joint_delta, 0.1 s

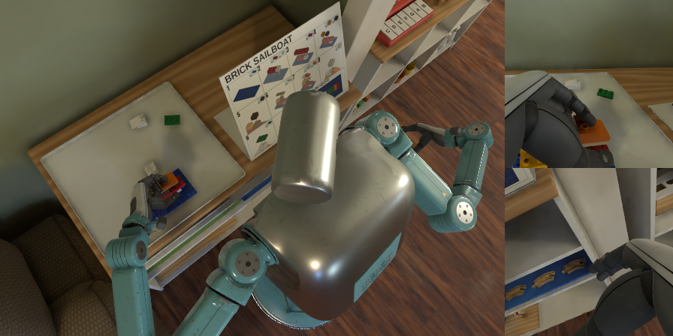R joints -53 -2 83 113 120 -93 -5, 77 -422 738, 26 79 -55, 76 -52 -40, 96, tips 15 -12 123, 21 106 124, 4 106 125. L joints 130 108 -94 141 116 -46 40, 424 243 900, -5 -76 -65, -100 8 -2, 21, tips 15 -21 124, 17 -70 125, 6 -43 74. Torso joints 78. Base. Camera 99 328 1823, 22 -29 -93, -69 -72 6

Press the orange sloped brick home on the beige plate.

R499499501504500501502500t500500500 L490502488500493505491501t500500500i498496501m500500500 B500500500
